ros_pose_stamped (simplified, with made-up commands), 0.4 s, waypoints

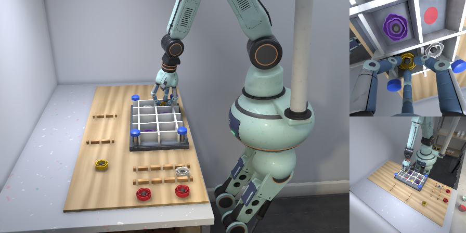R 354 -95 72, 13 -13 -98, 69 -70 19, 28, tips 0 -22 146, 19 11 146, -19 10 146. Base. Camera 453 1255 685, -9 -89 -45, -99 11 0
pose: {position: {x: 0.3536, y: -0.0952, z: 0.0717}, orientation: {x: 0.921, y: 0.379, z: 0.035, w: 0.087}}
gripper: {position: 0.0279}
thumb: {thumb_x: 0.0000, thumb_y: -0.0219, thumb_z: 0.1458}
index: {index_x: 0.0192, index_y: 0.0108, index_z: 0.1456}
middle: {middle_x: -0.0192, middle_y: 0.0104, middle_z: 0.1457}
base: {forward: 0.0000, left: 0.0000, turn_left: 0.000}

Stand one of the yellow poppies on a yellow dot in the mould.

pose: {position: {x: 0.3525, y: -0.0949, z: 0.0662}, orientation: {x: 0.921, y: 0.379, z: 0.035, w: 0.087}}
gripper: {position: 0.0130}
thumb: {thumb_x: 0.0000, thumb_y: -0.0206, thumb_z: 0.1453}
index: {index_x: 0.0159, index_y: 0.0091, index_z: 0.1444}
middle: {middle_x: -0.0157, middle_y: 0.0089, middle_z: 0.1445}
base: {forward: -0.0001, left: 0.0002, turn_left: 0.000}
